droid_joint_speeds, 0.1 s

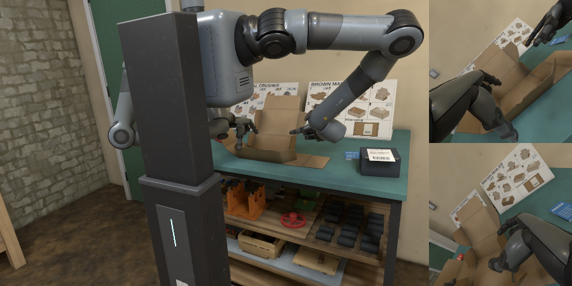R joints 48 80 -102 122 105 36 49, 463 -164 134, 21 94 -27, 95 -26 -18, 36, tips 17 10 124, 27 83 125, 6 44 75, -13 40 67. L joints -24 20 -54 121 -53 -53 56, 375 30 115, 35 0 -94, -93 15 -35, 71, tips 17 13 122, 29 -105 124, 6 -44 75, -13 -40 67. Torso joints 760. Base. Camera -665 -506 482, 79 53 -30, 53 -84 -10

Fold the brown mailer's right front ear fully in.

[0.00, -0.04, 0.00, -0.04, 0.01, -0.01, 0.01, 0.62, 0.000, 0.000, 0.000, 0.000, 0.000, 0.000, 0.000, 0.000, 0.000, 0.000, 0.000, 0.000, 0.78, 0.19, 0.17, 0.26, 1.81, -0.56, -1.25, 0.47, 0.000, -0.051, 0.001, -0.010, 0.050, 0.000, 0.000, 0.000, 0.000, 0.000, 0.000, 0.000, 0.006, 0.000, 0.000, 0.00]
